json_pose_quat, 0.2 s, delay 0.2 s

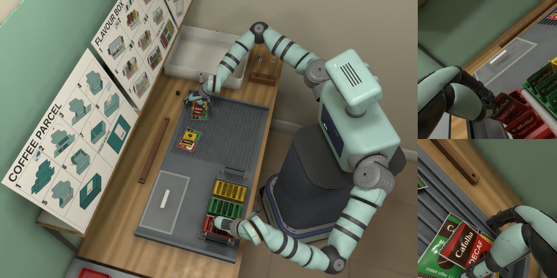R 584 -381 28, -8 5 -100, 88 -47 -9, 80, tips 13 -6 104, 18 85 105, 4 86 105. L 623 221 126, 2 -20 -98, -88 46 -11, 0, tips 12 -33 104, 17 -44 106, 4 -44 106. Base. Camera 781 581 1343, -14 -50 -85, -97 23 2
{"right": {"position": [0.584, -0.381, 0.028], "rotation": [0.040, -0.857, -0.513, 0.021], "gripper": 0.080, "thumb": [0.013, -0.006, 0.104], "index": [0.018, 0.085, 0.105], "middle": [0.004, 0.086, 0.105]}, "left": {"position": [0.623, 0.221, 0.126], "rotation": [0.043, 0.511, -0.854, 0.089], "gripper": 0.000, "thumb": [0.012, -0.033, 0.104], "index": [0.017, -0.044, 0.106], "middle": [0.004, -0.044, 0.106]}, "base": [0.000, 0.000, 0.000]}

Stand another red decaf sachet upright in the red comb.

{"right": {"position": [0.589, -0.384, 0.029], "rotation": [0.044, -0.857, -0.513, 0.023], "gripper": 0.061, "thumb": [0.013, 0.012, 0.105], "index": [0.018, 0.084, 0.105], "middle": [0.004, 0.084, 0.105]}, "left": {"position": [0.621, 0.220, 0.120], "rotation": [0.024, 0.516, -0.853, 0.075], "thumb": [0.013, -0.042, 0.101], "index": [0.017, -0.037, 0.103], "middle": [0.004, -0.041, 0.104]}}
